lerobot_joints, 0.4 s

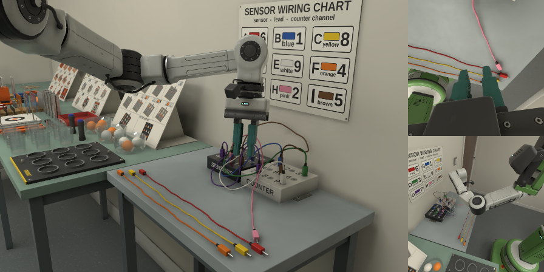R joints -45 67 81 91 -80 -100 -83, 781 -58 152, -17 -14 -97, 62 -78 0, 21. Torso joints 483. Base. Camera 289 -680 418, 50 82 -28, 85 -52 0
{"j1.pos": -44.8, "j2.pos": 67.0, "j3.pos": 81.5, "j4.pos": 91.0, "j5.pos": -79.9, "j6.pos": -99.8, "j7.pos": -83.4, "grip.pos": 22, "t1.pos": 482.7, "forward.pos": 0.0, "left.pos": 0.0, "turn_left.pos": 0.0}

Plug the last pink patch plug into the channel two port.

{"j1.pos": -43.9, "j2.pos": 50.9, "j3.pos": 79.0, "j4.pos": 81.4, "j5.pos": -91.7, "j6.pos": -94.9, "j7.pos": -88.7, "grip.pos": 22, "t1.pos": 483.1, "forward.pos": 0.0, "left.pos": 0.0, "turn_left.pos": 0.0}
